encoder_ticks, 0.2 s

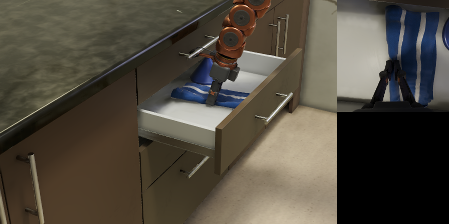R joints -83 26 11 16 -9 8 3, 299 634 22, 12 25 -96, 91 -42 0, 6. Torso joints 515. Camera -1191 815 779, 88 -3 -47, -4 -100 -2
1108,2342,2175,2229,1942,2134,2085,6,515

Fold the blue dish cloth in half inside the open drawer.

1111,2341,2175,2229,1943,2133,2082,4,515
